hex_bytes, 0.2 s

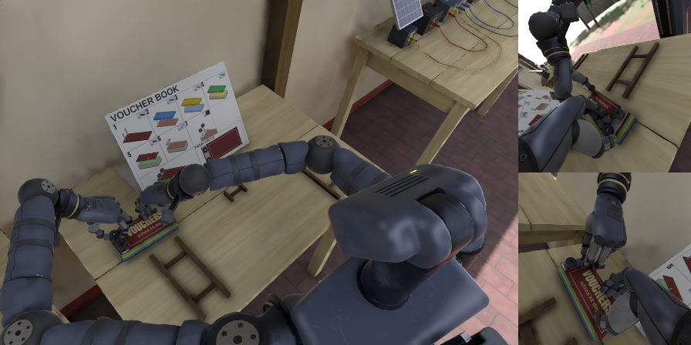R -195 873 526, -6 100 -7, -95 -3 32, 36, tips 14 22 123, 21 73 125, 4 74 124, -12 75 122, -27 77 109. L -290 867 473, 3 100 3, -95 4 -30, 22, tips 19 -28 124, 23 -66 125, 5 -64 125, -10 -43 56, -22 -42 51. Base. Camera 928, 8 77 63, 100 -10 0

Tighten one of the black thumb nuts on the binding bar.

800800800800800800A8280A82D7FC8007EF8008008008008008008008008008008037FC80780D80350BB1E7DE80A7FF7FC7F17FF80E7F37FF80081C82980080D826800800800
